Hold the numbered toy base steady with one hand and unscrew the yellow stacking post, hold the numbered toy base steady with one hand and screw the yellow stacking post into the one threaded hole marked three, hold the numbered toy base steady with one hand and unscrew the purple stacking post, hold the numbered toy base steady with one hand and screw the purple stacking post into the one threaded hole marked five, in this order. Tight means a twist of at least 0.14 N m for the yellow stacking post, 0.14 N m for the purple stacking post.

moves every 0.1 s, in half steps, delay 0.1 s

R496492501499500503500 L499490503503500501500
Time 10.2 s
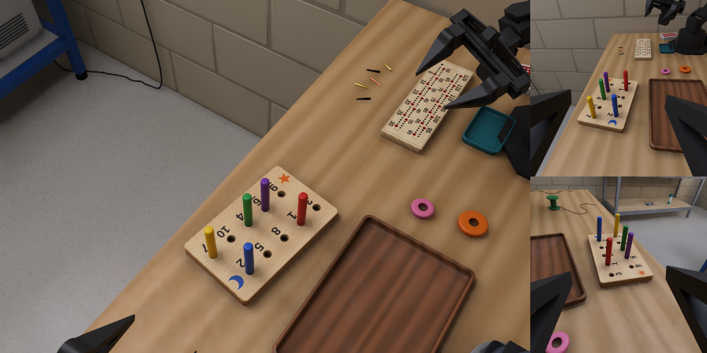C554 R560644392419535452444483582066 L477628296543537582585514449066

R490498500501498497500 L499492506507506510500
R479506495502492492500 L500494510512514521500
R458520488504486481500 L500504524524532542500
R435536479505478472497 L501516545534550561500
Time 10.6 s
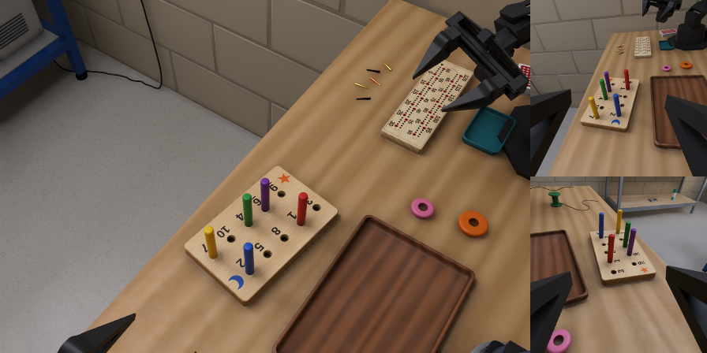C554 R558646391422538451442486580066 L477629297544537582582521446066

R415554471506474467500 L503534573545568573500
R402566465508472466489 L506550598552578576497
R396572464508474468500 L508562618556584576500
R395572467508476473483 L508572630560584571492
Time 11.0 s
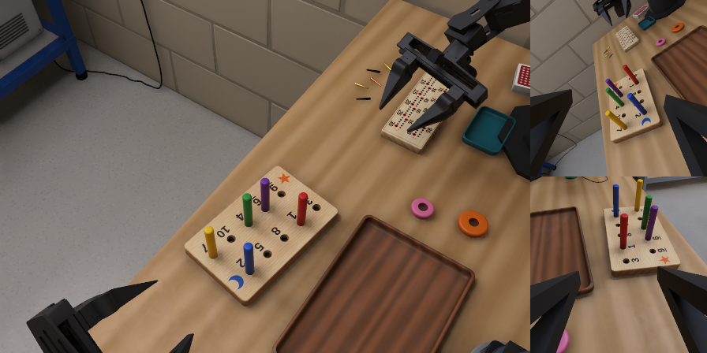C554 R546656386439554442429497571052 L477636308558539571539563433063

R396570471510478479500 L507576635568582568500
R399564472512482485479 L507578638575578565494
R404558473512484489500 L506572634582574563500
R413552475513484494481 L504564623586572563495
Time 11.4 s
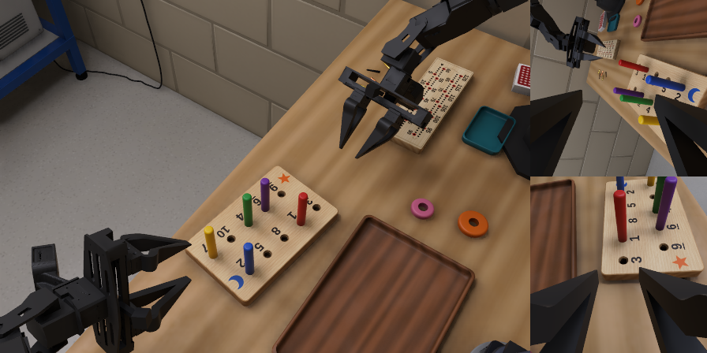C554 R531669382455565438422504562024 L478651330572541556480589460051

R422544478512486497500 L504552606590568562500
R432534481513488498493 L501538587594564560500
R446522484513492501500 L499522563583554550500
R461510488511494502500 L498508543565540538500
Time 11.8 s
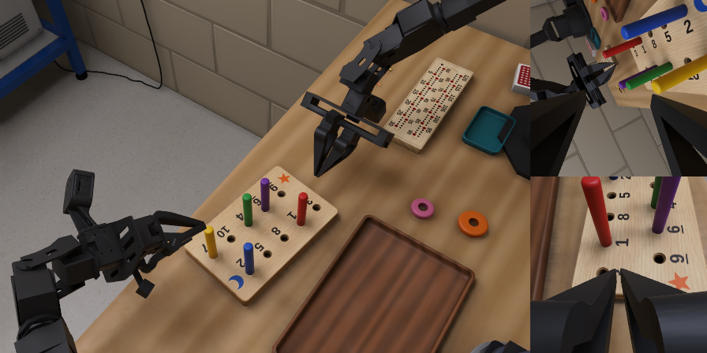C554 R519678378463571440417504556003 L479662347578542547442577527045

R473500492508496504500 L496496527543526524500
R481494496 L498490516
hold
hold
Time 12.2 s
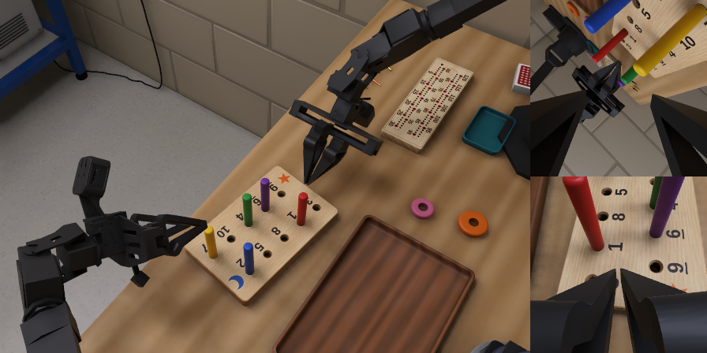C554 R517680377464573442416502554003 L478664349579542545439565545045

L502488506507502500500
R492496498499500503500 L504506502510502490500
R494506499 L504526499516502477500
R493518497 L506542498519500468500
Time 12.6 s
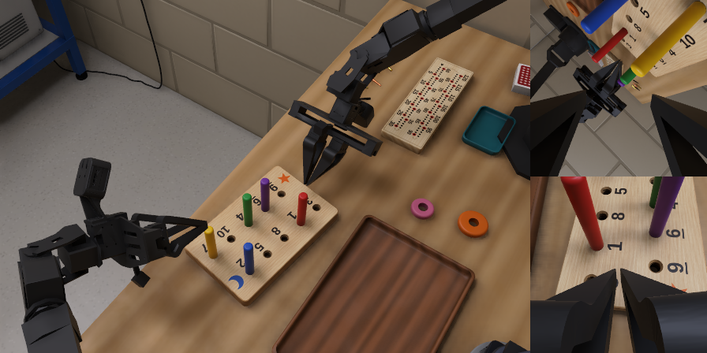C554 R517680377465573442416502554003 L479665350580539545441565548045

R494526499 L502546499519498468500
R496530498 L500528500515496475500
R496528498
R496520498 L499494503
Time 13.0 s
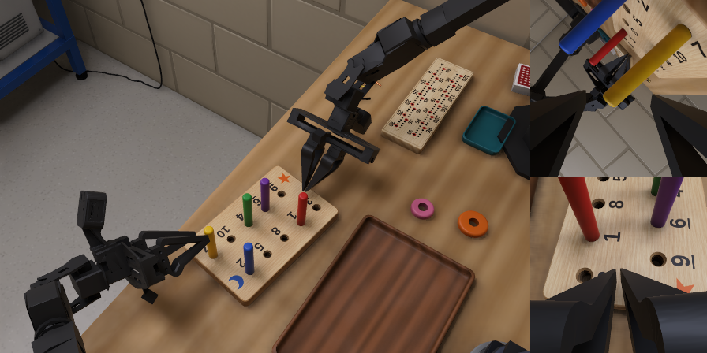C554 R516686377464573442416501554003 L480673349585522549451569554045

R496512498498502501500
hold
R498500497
hold
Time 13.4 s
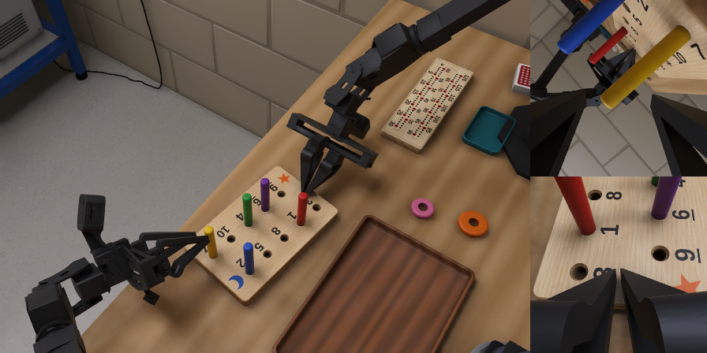C554 R516687376464572441416502554003 L480673349585521549452569554045

hold
R502510499
R508524502
R514538503
R522550504
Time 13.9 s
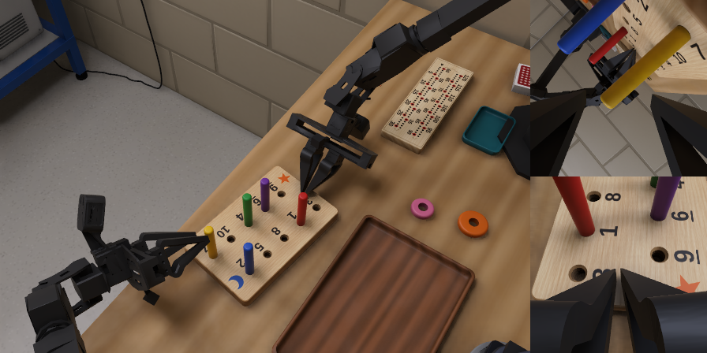C554 R515687376462571441416501554003 L480673349585521549452569554045

R526554506
hold
hold
hold
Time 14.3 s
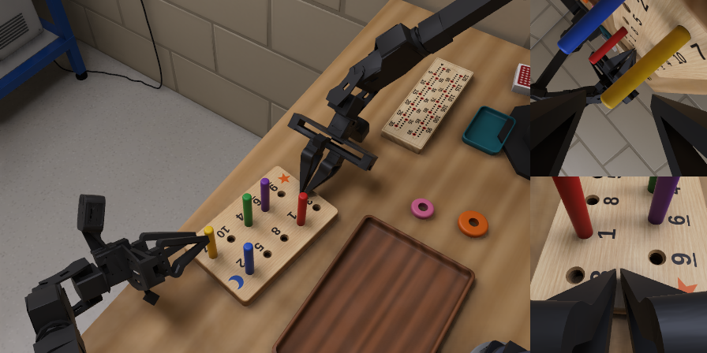C554 R515687376459569440417498555003 L480673349585521549452569554045

L502494503
L507500507
L516506509
L523510513
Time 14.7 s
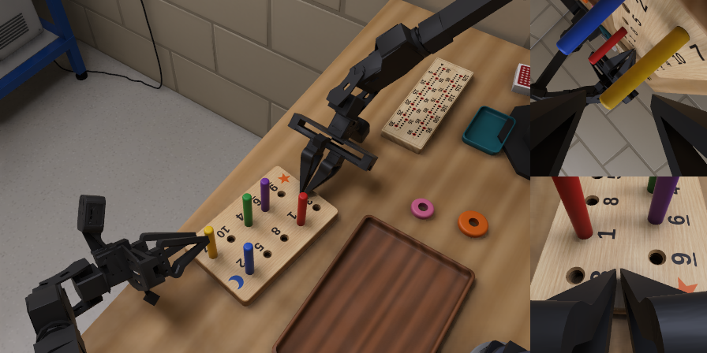C554 R515687376459569440417498555003 L480674349585521549452569554045

L527506518
L523504520503500501500
L518498519
L512492518
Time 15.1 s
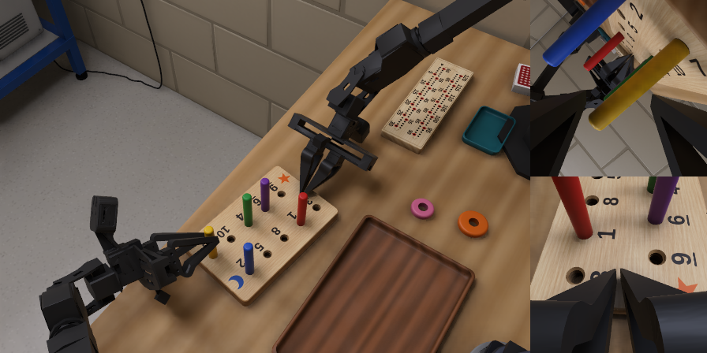C554 R515687376459568440417498555003 L484677351585521548452570553045

L506488515
R530554509
hold
hold
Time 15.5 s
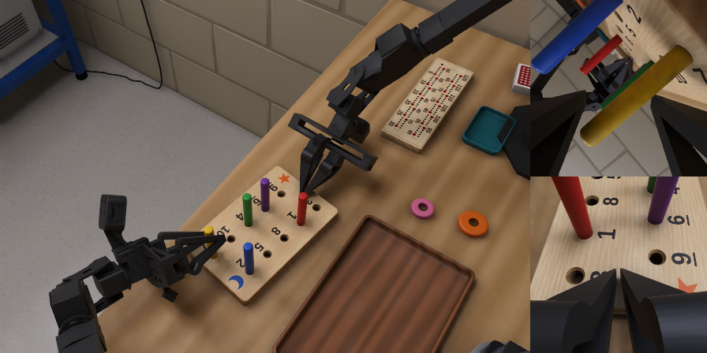C554 R515687376459568440417498555003 L485678352585521548452570553045

L500484510507500503494
R530552509 L501484512508502502460
L501484512508502502460
L500484510506500501463
hold
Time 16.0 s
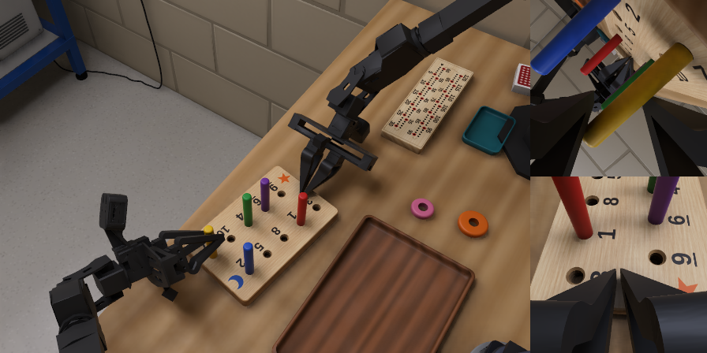C554 R515687376459568440417499555003 L485678353585521548451565559030

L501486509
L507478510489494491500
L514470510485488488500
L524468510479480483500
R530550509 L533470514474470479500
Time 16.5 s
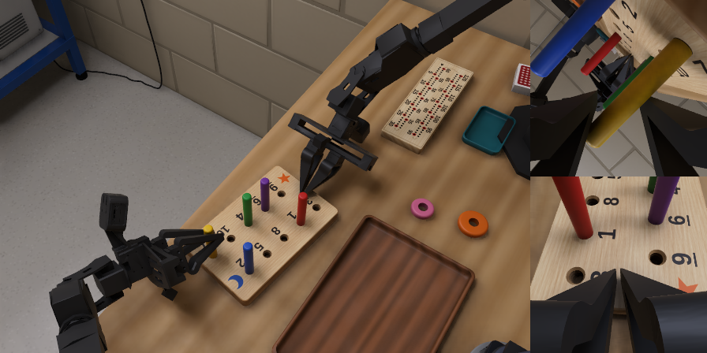C554 R515687376459568440417499555003 L485678353584520551450565557030

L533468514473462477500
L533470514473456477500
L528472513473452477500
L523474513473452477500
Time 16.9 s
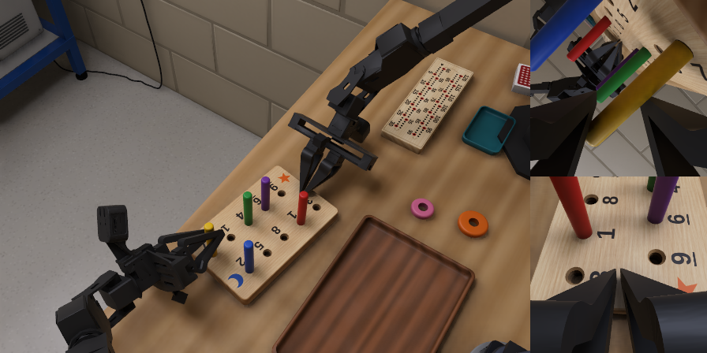C554 R515687376459568440417499556003 L485677354573520565441567545031

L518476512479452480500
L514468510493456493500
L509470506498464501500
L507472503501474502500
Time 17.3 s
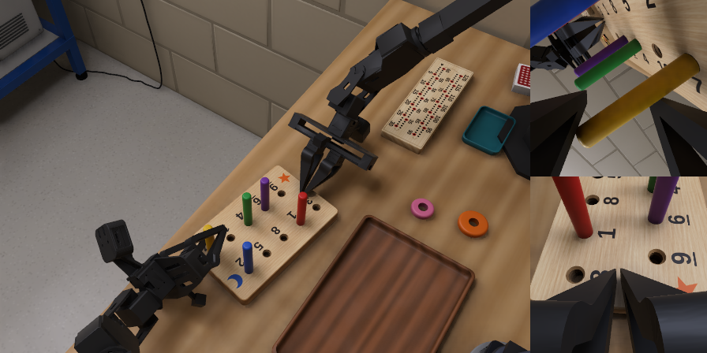C554 R515687376459569440417499556003 L485677355552524582435574520039

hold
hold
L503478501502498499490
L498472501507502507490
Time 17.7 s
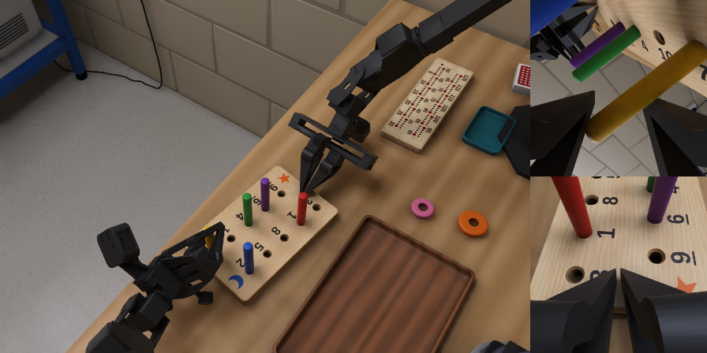C554 R515687376459569440417499556003 L485676355547524585434573516033

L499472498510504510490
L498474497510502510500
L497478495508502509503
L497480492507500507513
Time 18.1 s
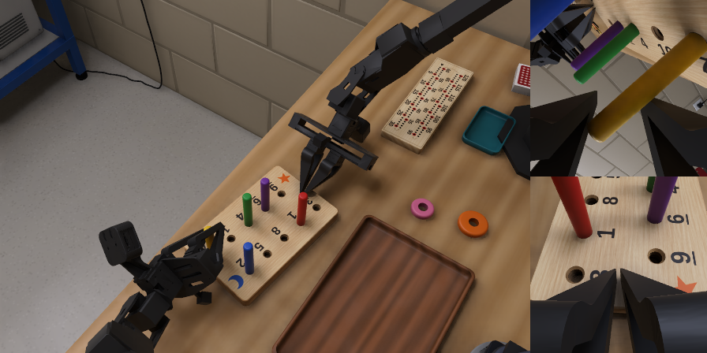C554 R515687376459569440417499556003 L485675355547524585429568520029

L497482492506500505500
L496484493505502504500
L493494493502508503500
L491502494500518500500
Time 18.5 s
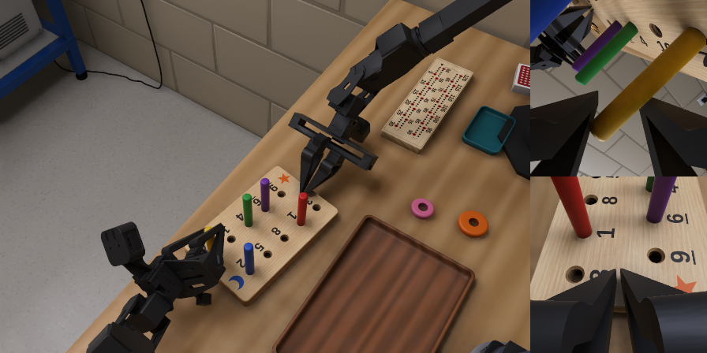C554 R515687376459569440417499556003 L485675355547524585427565522033

L493504497500536500500
L494502502502552499500
L494500499503562501500
L495500496502566503500
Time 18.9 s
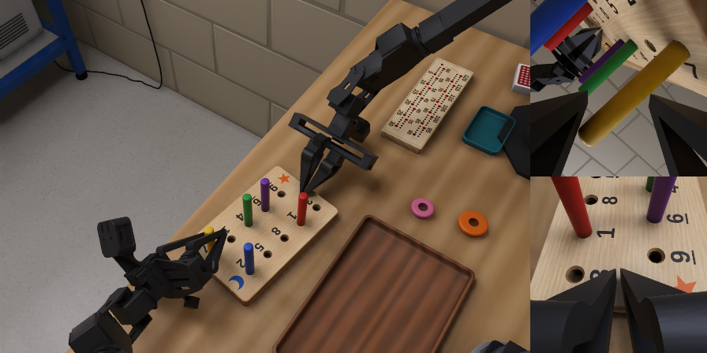C554 R515687376459569440417499556003 L485678354567524570436567538043

L492500496501556504500
L493496497501542504500
L493492500503526505500
L497488502
